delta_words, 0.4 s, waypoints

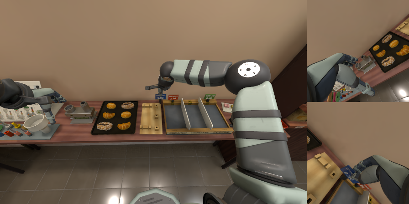R 46 451 506, 1 100 0, 0 0 100, 0, tips 13 33 104, 20 43 105, 5 43 105, -8 36 47. L -335 302 255, -1 100 0, 23 0 -97, 81, tips 13 10 103, 18 -89 104, 3 -89 105, -11 -90 102. Base. Camera 581, 0 71 70, 100 0 0

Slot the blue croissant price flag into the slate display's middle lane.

R right 162 up 23 away 23 ccw 2 tipright 1t504530484i496486493m498486491r500500500 L right 1 up 1
